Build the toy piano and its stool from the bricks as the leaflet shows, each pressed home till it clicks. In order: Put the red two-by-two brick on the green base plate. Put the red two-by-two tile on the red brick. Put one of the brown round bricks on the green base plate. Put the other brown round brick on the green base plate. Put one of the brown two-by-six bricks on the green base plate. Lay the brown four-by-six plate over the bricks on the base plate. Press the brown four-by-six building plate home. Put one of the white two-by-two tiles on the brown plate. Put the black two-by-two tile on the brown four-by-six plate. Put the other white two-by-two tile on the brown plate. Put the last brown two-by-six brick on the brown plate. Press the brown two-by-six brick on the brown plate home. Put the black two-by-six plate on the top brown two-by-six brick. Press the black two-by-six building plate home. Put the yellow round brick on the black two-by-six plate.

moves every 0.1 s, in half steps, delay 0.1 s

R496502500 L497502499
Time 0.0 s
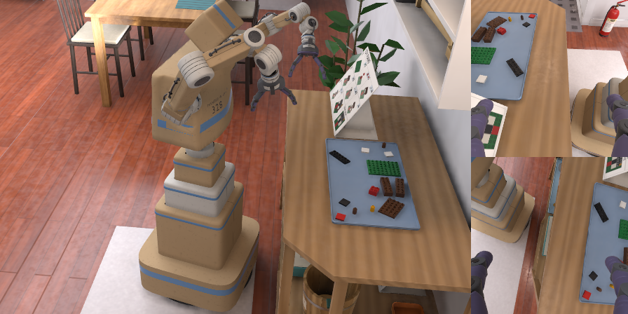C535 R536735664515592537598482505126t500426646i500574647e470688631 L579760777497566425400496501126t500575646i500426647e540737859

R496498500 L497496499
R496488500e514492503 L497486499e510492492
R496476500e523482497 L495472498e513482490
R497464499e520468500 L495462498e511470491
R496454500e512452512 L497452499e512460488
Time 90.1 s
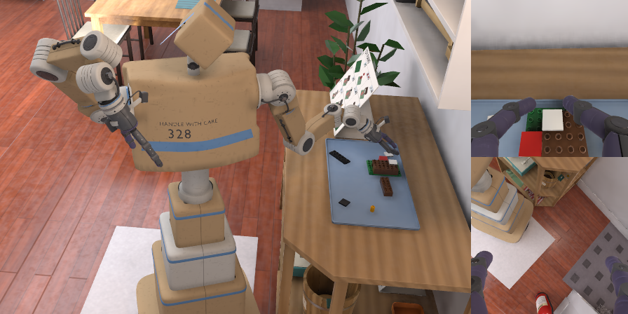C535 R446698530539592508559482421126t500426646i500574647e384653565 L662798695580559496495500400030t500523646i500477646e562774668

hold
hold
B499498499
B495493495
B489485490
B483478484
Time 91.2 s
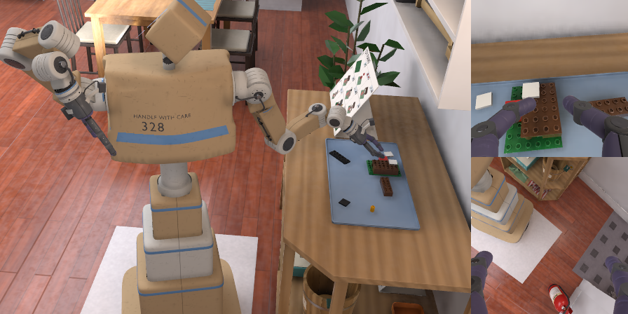C535 R413698543540592504551482416126t500426646i500574647e358653581 L644798686580559488485500401030t500523646i500477646e544774669

B461451465
B462452466
B463453466
B466456469
B469460472
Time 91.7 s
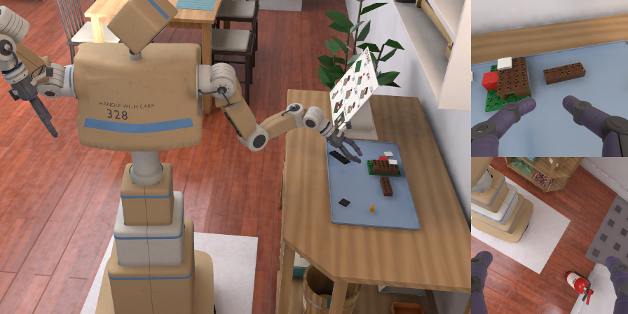C535 R373698565540592499540482410126t500426646i500574647e324653609 L620798677578559478473500404030t500523646i500477646e520774672

B473465476
B478472480
B484479485
B490488491
L504506499501500502500
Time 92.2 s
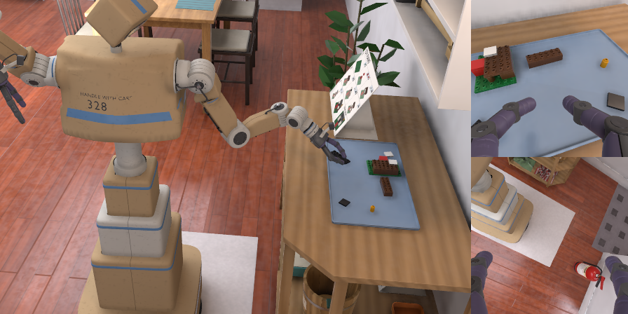C535 R350698580540592496533482407126t500426646i500574647e303653629 L605797674576559473466500406030t500523646i500477646e503774677

hold
hold
L500502500
hold
hold
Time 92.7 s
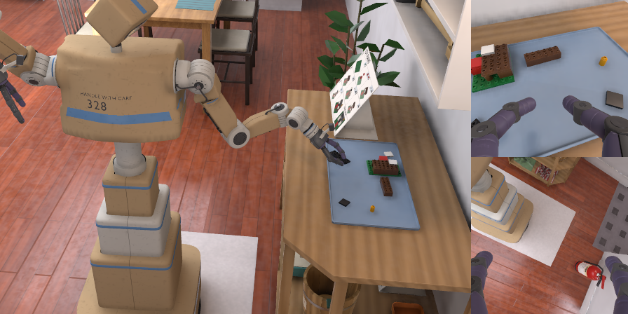C535 R350698580540592496533482407126t500426646i500574647e302653631 L606798673575560473466500406030t500523646i500477646e502774677

hold
hold
L500514487500504500500t500508500i500493500
L498526469500510500500t500509500i500491500
L496536446499518498500i500493500
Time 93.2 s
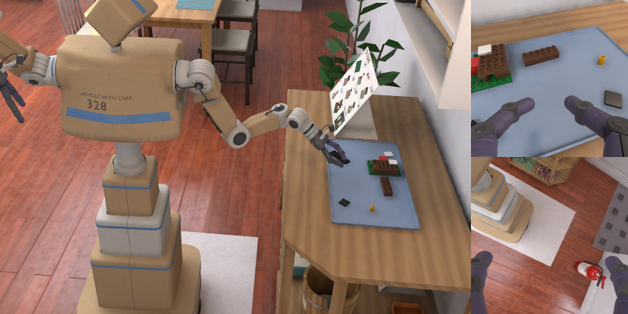C535 R350698580540592496533482407126t500426646i500574647e302653631 L606800671575560471464500407038t500528646i500473646e502774677

L497538431499522498500
L499540418498526501500
L498540416498528501500
L498542416499528498500
L497540425499524498500
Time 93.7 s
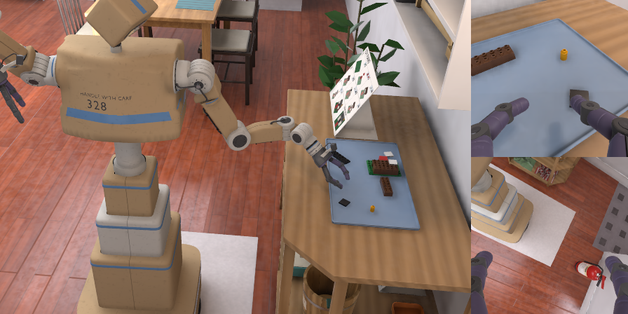C535 R350698580540592496533482407126t500426646i500574647e302653631 L605810651567559455444500417047t500532646i500468646e504774674

L497534442499518498500
L498528463500512500500
L499516484500506500500
hold
hold
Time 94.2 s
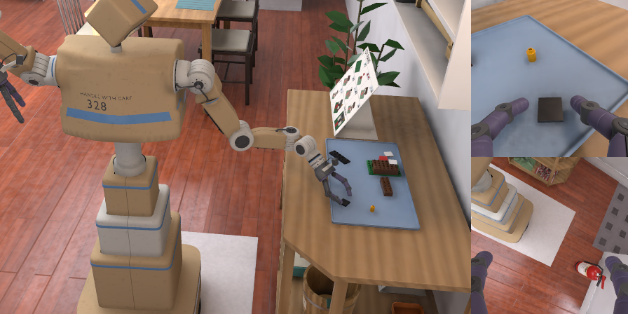C535 R350698580540592496533482407126t500426646i500574647e302653631 L605817639561559447435500424047t500532646i500468646e507773671

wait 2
L499510503498502501500t500494500i500506500
L497516503t500488500i500512500
L497514503t500488500i500512500
L499508503t500488500i500512500
Lt500497500i500502500
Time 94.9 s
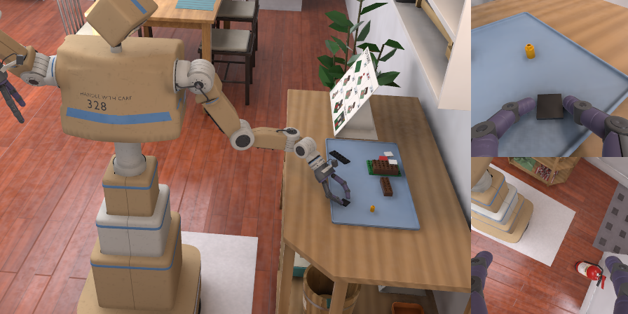C535 R350698580540592496533482407126t500426646i500574647e302653631 L605819639561559446434500425027t500522646i500478647e508772672

Lt500494498i500508497
L498502501t500489496i500516494
Lt500492497i500512496
Lt500492497i500512496
Lt500493498i500511497
Lt500492497i500512496
Lt500491496i500515494
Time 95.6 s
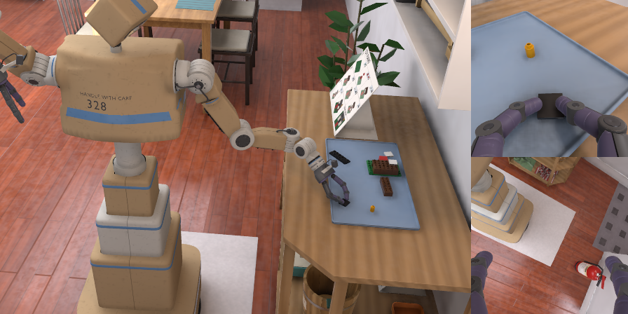C535 R350698580540592496533482407126t500426646i500574647e302653631 L605819639561559446434500425015t500515645i500484646e508772672

L498500501t500488495i500518492
L499486503t500486494i500521491
L501466502t500485494i500522490
L501446502t500488495i500518492
L498436501t500493497i500511496
L499446503t500492497i500512495
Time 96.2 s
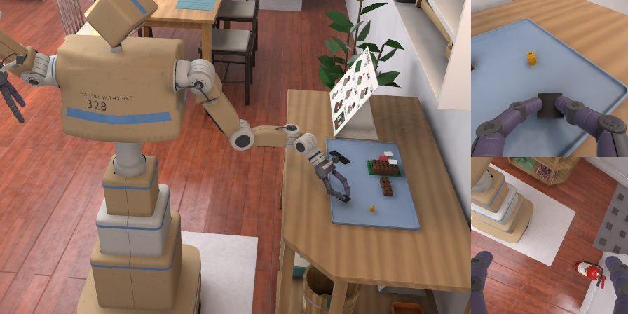C535 R350698580540592496533482407126t500426646i500574647e302653631 L605812639561559447434500425014t500515646i500484646e507773672

L499460503t500491496i500515494
L501478502t500492497i500512495
L501492502t500493497i500511496
hold
hold
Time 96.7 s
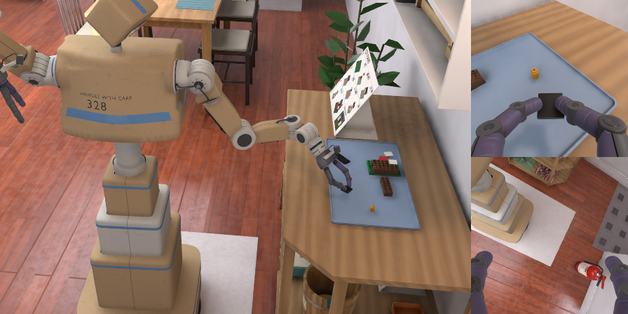C535 R350698580540592496533482407126t500426646i500574647e302653631 L605803639561559447434500425014t500515646i500484646e509772672

hold
hold
L498500501
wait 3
B501502501
B506508506
B513518512
B519528518
